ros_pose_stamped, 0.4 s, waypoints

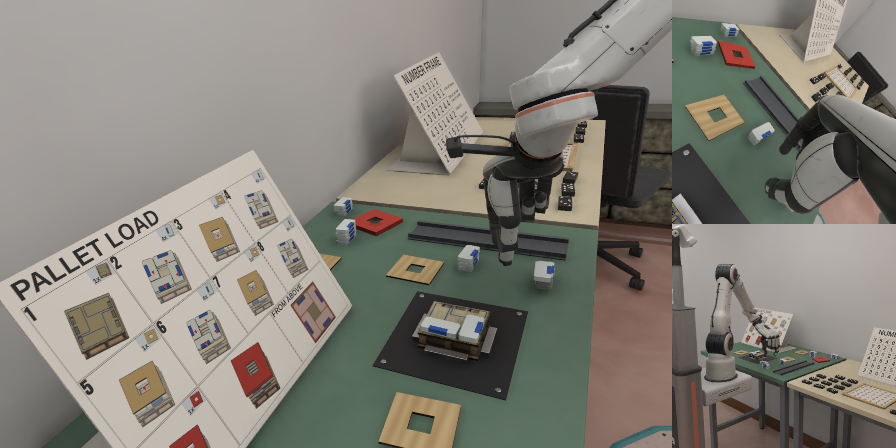R 514 101 81, -1 1 -100, 33 -94 -1, 25, tips 21 34 177, 22 99 178, 9 62 106, -14 58 93, -31 55 85. Base. Camera 419 872 483, 41 -81 -42, -90 -42 -9
pose: {position: {x: 0.5144, y: 0.1010, z: 0.0812}, orientation: {x: -0.986, y: -0.167, z: 0.002, w: 0.004}}
gripper: {position: 0.0251}
thumb: {thumb_x: 0.0214, thumb_y: 0.0340, thumb_z: 0.1767}
index: {index_x: 0.0217, index_y: 0.0990, index_z: 0.1783}
middle: {middle_x: 0.0086, middle_y: 0.0619, middle_z: 0.1059}
ring: {ring_x: -0.0139, ring_y: 0.0575, ring_z: 0.0935}
little: {little_x: -0.0306, little_y: 0.0553, little_z: 0.0848}
base: {forward: 0.0000, left: 0.0000, turn_left: 0.000}

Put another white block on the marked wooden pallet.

pose: {position: {x: 0.5719, y: 0.0514, z: 0.0658}, orientation: {x: -0.999, y: 0.033, z: 0.001, w: 0.003}}
gripper: {position: 0.0474}
thumb: {thumb_x: 0.0214, thumb_y: 0.0190, thumb_z: 0.1767}
index: {index_x: 0.0217, index_y: 0.1140, index_z: 0.1783}
middle: {middle_x: 0.0083, middle_y: 0.0619, middle_z: 0.1053}
little: {little_x: -0.0303, little_y: 0.0554, little_z: 0.0850}
base: {forward: 0.0001, left: 0.0001, turn_left: 0.000}
